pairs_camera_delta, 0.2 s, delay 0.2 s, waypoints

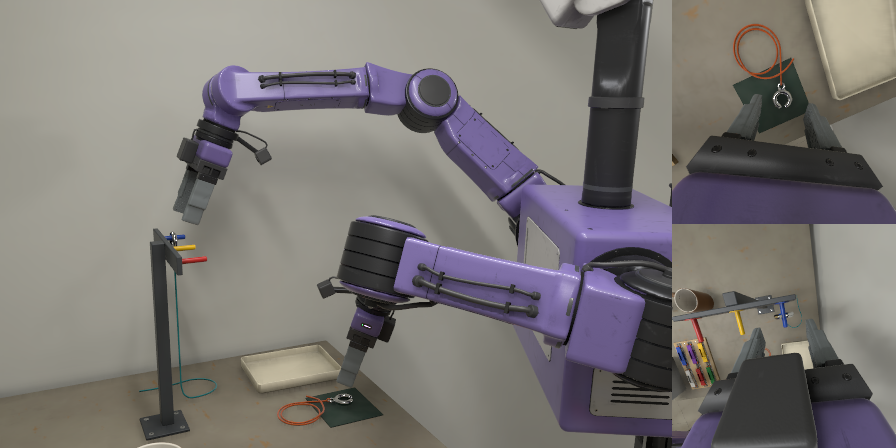R -250 -22 1089, -37 92 10, -42 -26 87, 60. L 23 255 1139, -32 91 26, 16 -22 96, 60. Base. Camera 566, 1 -98 -22

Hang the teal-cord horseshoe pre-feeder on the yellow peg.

R: position x=-5 y=+12 z=+1 | L: position x=-4 y=+12 z=+3 rotation rx=+0.0 ry=+0.1 rz=+0.1 | base forward=+1 left=+0 turn_left=+0.0
